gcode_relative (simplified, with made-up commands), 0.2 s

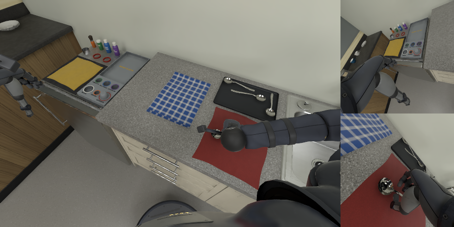R 369 -329 13, 0 -15 -99, 81 -59 9, 12, tips 18 28 106, 17 66 108, 6 44 71, -10 39 63, -22 40 56. L 526 311 265, 0 0 -100, -100 0 0, 96, tips 15 12 123, 21 -106 124, 4 -106 125, -13 -107 122, -28 -104 102. Base. Head -14 54. Camera 121 -18 616, 57 -14 -81, -24 -97 0

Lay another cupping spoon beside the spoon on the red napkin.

T1 G91 G1 X0.9 Y-0.7 Z6.2 A0.0 B0.0 C0.0 S12.1
T1 M100 (ring) -0.1 0.8 1.0
T1 M100 (little) 0.4 -0.1 0.9
